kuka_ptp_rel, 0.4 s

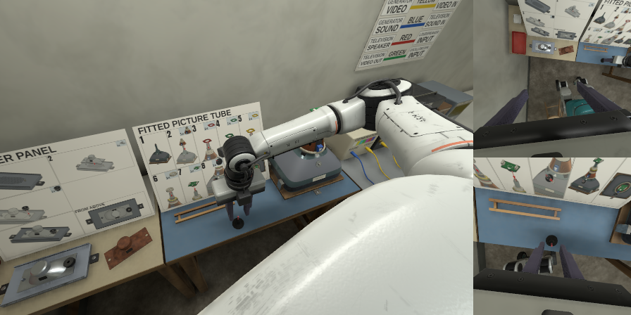R joints 75 54 -100 119 -110 75 -96, 366 -220 71, 0 -1 -100, -27 -96 1, 40. L joints 153 42 -113 90 135 -111 48, 364 242 545, 0 0 -100, 0 -100 0, 128. Torso joints 385. Base. Head -36 46. Camera 135 -47 616, 56 -40 -72, -58 -81 0

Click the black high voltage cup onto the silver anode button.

R: PTP_REL {A1 -2.53, A2 -0.86, A3 -1.07, A4 -2.07, A5 -2.57, A6 -2.32, A7 -0.13}
